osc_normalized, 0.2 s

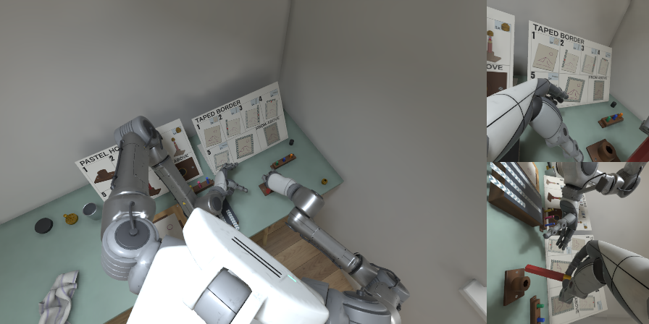R 529 -16 160, 66 13 -74, 2 98 19, 0, tips 18 39 121, 20 63 123, 7 49 68, -11 46 61. L 514 123 114, 49 -59 -64, -77 -64 0, 104, tips 9 10 133, 25 -112 135, 6 -113 135, -11 -113 131. Base. Camera 57 -23 1139, 46 13 -88, 28 -96 0

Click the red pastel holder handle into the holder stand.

[0.057, 0.027, 0.006, -0.055, -0.195, 0.102, 1.00, 0.000, 0.006, 0.000, 0.000, 0.000, 0.000, 0.000, 0.000, 0.000, 0.000, 0.000, 0.000, 0.000, 0.000, 0.000, 0.000, 0.000, 0.000, -1.00, 0.000, 0.000, 0.000, 0.000, 0.000, 0.000, 0.000, 0.000, 0.000, 0.000, 0.000, 0.000, 0.000, 0.000, 0.000]
